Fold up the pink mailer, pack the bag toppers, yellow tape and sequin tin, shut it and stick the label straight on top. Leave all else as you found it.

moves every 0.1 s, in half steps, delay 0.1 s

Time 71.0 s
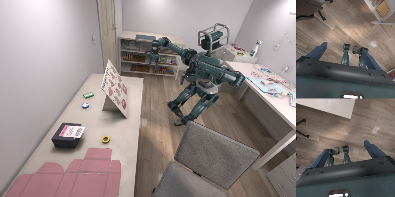C537 R525643579500600500454500589110e551601648 L590643486500600500453500588110e660599459

hold
R500496500 L500496500
R500488500e500488500 L500488500e500488500
R500478500e500476500 L500478500e500476500
R500466500e500466500 L500466500e500466500
R500458500e500460500 L500458500e500460500
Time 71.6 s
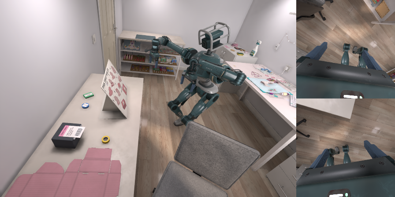C537 R525640579500600500454500589110e551598648 L590639486500600500453500588110e660597459

R500448500e501454498 L500448500e499454502
R500450500e501456498 L500450500e499456502
R500460500e500460500 L500460500e500460500
R500464500e500460500 L500462500e500462500
R500460500e500462500 L500460500e500462500
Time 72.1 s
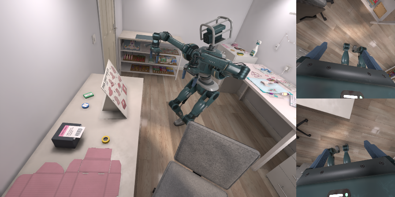C537 R524627579500600500454500589110e551587647 L590626486500600500453500588110e660585459

R500460500e500462500 L500462500e500462500
R500464500e500462500 L500464500e500462500
R500466500e500462500 L500466500e500462500
R500462500e500462500 L500462500e500462500
R500462500e500462500 L500462500e500462500
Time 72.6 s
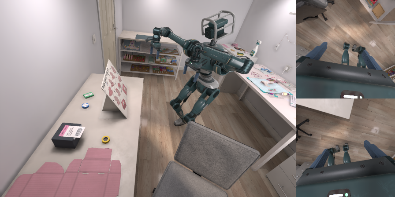C537 R525617579500600500454500589110e551576647 L590616486500600500453500588110e660575459

R500462500e500462500 L500462500e500462500
R500462500e500462500 L500462500e500462500
R500462500e500462500 L500462500e500462500
R500464500e500464500 L500464500e500462500
R500464500e500464500 L500464500e500464500
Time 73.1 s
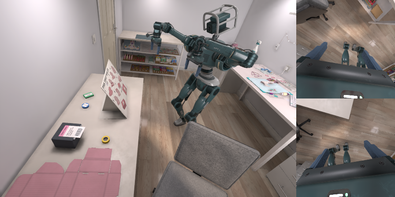C537 R525606579500600500454500589110e551566647 L590605486500600500453500588110e660564459

R500464500e500464500 L500464500e500464500
R500464500e500464500 L500464500e500464500
R500468500e499466502 L500468500e501466498
R500478500e497470503 L500478500e501468498
Re499484504 L500490500
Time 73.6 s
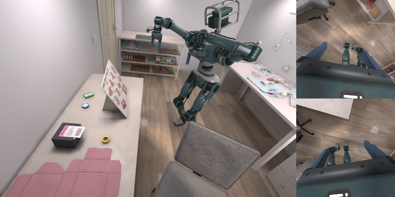C537 R525597579500600500454500589110e551556647 L590596486500600500453500588110e660554459

hold
R500500500
hold
hold
hold
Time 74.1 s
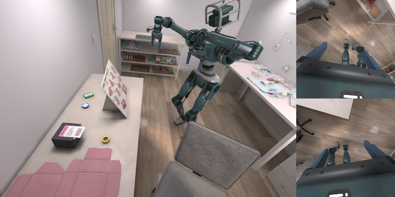C537 R525596579500600500454500589110e551554648 L590595486500600500453500588110e660552459

R501500498
R504500493496504499500
R511502485489508494500
R516502478484510491500
R522502472479514487500
R530502461474520483500e500510513
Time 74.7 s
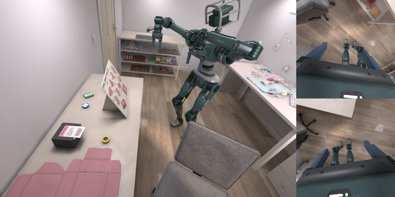C537 R527597576504600493459508591110e551555649 L590595486500600500453500588110e660552459

R536496455472526478500e501510515
R540488450467530472500e500514519
R546480446463536465500e501518523
R549468442461540458500e502522526
R547454442460544449500e502524526
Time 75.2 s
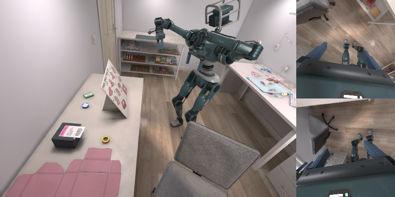C537 R537595563520590462489541591110e551559653 L590595486500600500453500588110e660552459

R544440445461548439500
R540428450462550430500
R531414458463552420500
R517402468465552410500
R500396481468550401500
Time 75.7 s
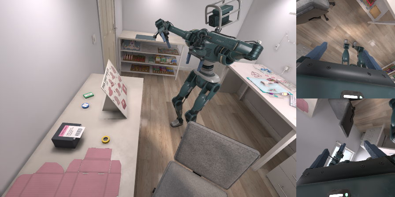C537 R548577549536551422557555561110e552566661 L590595486500600500453500588110e660552459

R483394494468548392500
R464398507470544387500
R447408520471540379500
R432424534470538374500
R421444547469534372500
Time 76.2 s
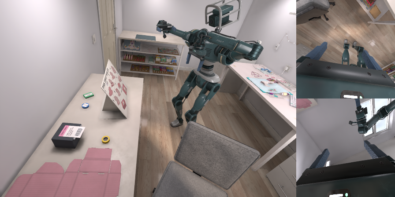C537 R541550548516493402596477518110e556572671 L590595486500600500453500588110e660552459

R414466556468532369500
R411494563466530368500
R415520571465528370500e530520537
R422546577466530375500
R432564583465534379500
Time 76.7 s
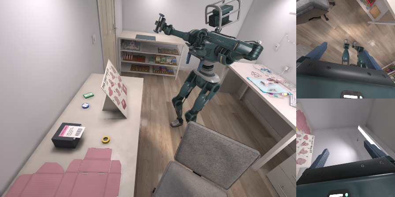C537 R519544564462476411515403519110e563578682 L590595486500600500453500588110e660552459

R446586585467538384500
R462600589468542392500
R480608592472546400500
R496608596478548408500
R515608594482550416500
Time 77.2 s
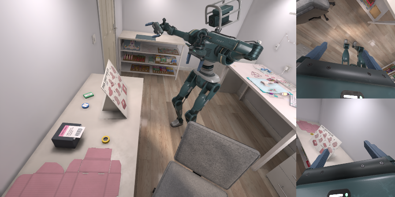C537 R506568588424515436440444558110e573580691 L590595486500600500453500588110e660552459

R531602590485550423500
R542594588489550431500
R552584583493550439500
R559574577497548446500
R561562571501544452500
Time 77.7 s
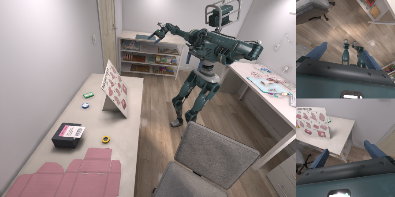C537 R516595613428561467455495589110e583579698 L590595486500600500453500588110e660552459

R561552565503540459500e523488512 Le500500500
R557540557505536466500e522486509
R552532551506532470500e517488506
R545524542506528477500
R537518534506522481500
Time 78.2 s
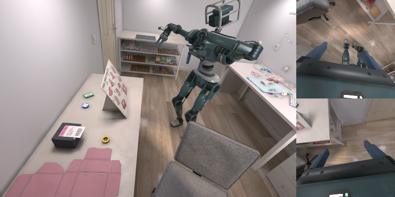C537 R533608631450586494493503600110e590576702 L590595486500600500453500588110e660552459

R528512524504516487500
R518506515503510491500
R510504508
R503502503501502498500
hold
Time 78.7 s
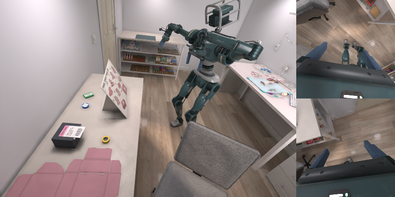C537 R539611636458591502504500600110e591576702 L590595486500600500453500588110e660552459

hold
hold
E514504
E541512
E575523
E603531
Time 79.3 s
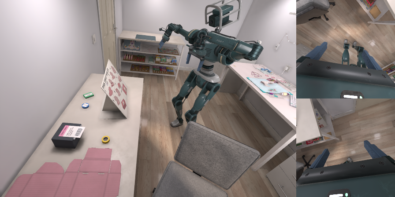C537 R539611636458591502505500600110e591576702 L590595486500600500453500588110e660552459

E617535
E613534
E591528
E557517
hold
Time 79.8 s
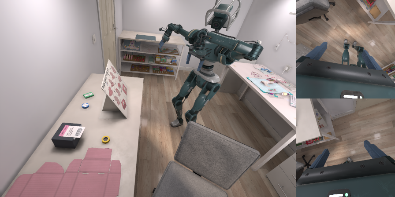C537 R539611636458591502504500600110e591576702 L590595486500600500453500588110e660552459

hold
hold
hold
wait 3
B504502498
B510506494
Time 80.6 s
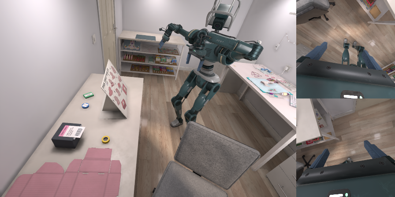C537 R539611636458591502504500600110e591576702 L590595486500600500453500588110e660552459

B518511490
R498500497 B525516487
B532520483
B538523480
B544526477
